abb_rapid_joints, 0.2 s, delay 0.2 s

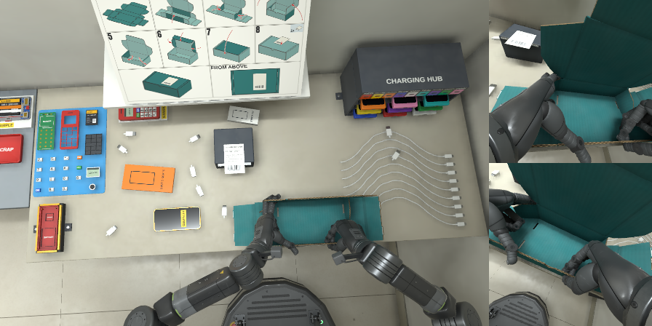R joints 39 39 -38 122 46 -90 61, 424 -128 866, -20 30 -93, 98 0 -21, 0, tips 16 31 123, 24 45 124, 7 46 122, -10 43 56, -22 42 51. L joints 46 34 -62 114 24 -56 106, 479 -12 867, 8 -77 -64, -97 -22 13, 96, tips 17 37 105, 20 -132 105, 5 -132 107, -9 -33 67, -19 -31 68. Torso joints 266. Base. Camera 421 124 1984, 22 -1 -98, -6 -100 0
T_ROB_R: MoveAbsJ [38.7,39.1,-38.1,122.1,45.7,-90.0,60.7], vmax, fine, tool0;
T_ROB_R: g_MoveTo 0.0;
T_ROB_R: Set_thumb [15.6,30.8,123.4];
T_ROB_R: Set_index [23.8,44.5,123.6];
T_ROB_R: Set_middle [7.0,45.6,121.8];
T_ROB_R: Set_ring [-10.2,42.8,56.0];
T_ROB_R: Set_little [-21.9,41.6,50.9];
T_ROB_L: MoveAbsJ [45.8,33.9,-61.9,114.5,24.3,-55.8,106.1], vmax, fine, tool0;
T_ROB_L: g_MoveTo 96.0;
T_ROB_L: Set_thumb [17.4,37.4,105.0];
T_ROB_L: Set_index [19.6,-131.7,105.3];
T_ROB_L: Set_middle [5.0,-131.9,107.0];
T_ROB_L: Set_ring [-9.4,-33.0,67.0];
T_ROB_L: Set_little [-19.0,-31.1,67.7];
Set_torso [265.8];
Set_base [0.0,0.0,0.0];

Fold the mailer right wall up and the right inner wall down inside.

T_ROB_R: MoveAbsJ [38.6,39.0,-38.3,121.9,45.5,-89.8,60.8], vmax, fine, tool0;
T_ROB_R: g_MoveTo 7.0;
T_ROB_R: Set_thumb [16.1,26.1,122.9];
T_ROB_R: Set_index [23.4,52.3,124.6];
T_ROB_R: Set_middle [6.8,53.9,122.7];
T_ROB_R: Set_ring [-10.3,42.4,57.0];
T_ROB_R: Set_little [-21.2,40.8,51.7];
T_ROB_L: MoveAbsJ [45.5,33.6,-62.3,114.2,23.5,-55.6,105.9], vmax, fine, tool0;
T_ROB_L: Set_thumb [14.3,36.6,105.5];
T_ROB_L: Set_index [20.9,-130.2,106.6];
T_ROB_L: Set_middle [4.3,-132.1,107.5];
T_ROB_L: Set_ring [-9.5,-32.8,67.4];
T_ROB_L: Set_little [-17.6,-31.3,66.9];
Set_base [0.0,-0.1,0.0];
